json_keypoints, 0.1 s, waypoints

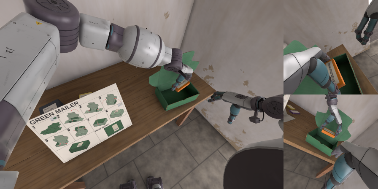R 359 -483 157, 0 0 -100, 97 25 0, 119, tips 21 -14 152, 30 130 153, 6 130 154. L 572 -327 163, -1 0 -100, -49 87 1, 110, tips 22 8 154, 30 -124 155, 6 -121 155. Base. Camera 118 -10 744, 57 -8 -82, -14 -99 0
{"right": {"points": [358.6, -482.7, 277.5, 291.5, -500.3, 157.4, 426.1, -465.6, 157.6], "thumb": [21.2, -13.7, 151.8], "index": [29.9, 129.9, 153.5], "middle": [5.5, 130.3, 154.1]}, "left": {"points": [572.9, -327.6, 282.8, 540.4, -270.6, 163.2, 603.9, -383.9, 162.5], "thumb": [22.0, 7.6, 153.7], "index": [30.1, -123.9, 155.4], "middle": [6.1, -121.4, 154.7]}, "base": [0.0, 0.0, 0.000]}

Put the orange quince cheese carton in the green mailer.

{"right": {"points": [358.9, -482.7, 277.3, 291.8, -500.3, 157.3, 426.4, -465.6, 157.4], "thumb": [21.1, -14.0, 152.2], "index": [29.8, 129.4, 154.0], "middle": [6.0, 131.0, 154.3]}, "left": {"points": [572.6, -326.9, 249.4, 543.3, -276.0, 130.0, 600.1, -375.9, 128.8], "thumb": [21.1, -0.8, 155.9], "index": [29.8, -119.9, 156.7], "middle": [5.7, -117.3, 154.3]}, "base": [0.1, 0.1, 0.000]}
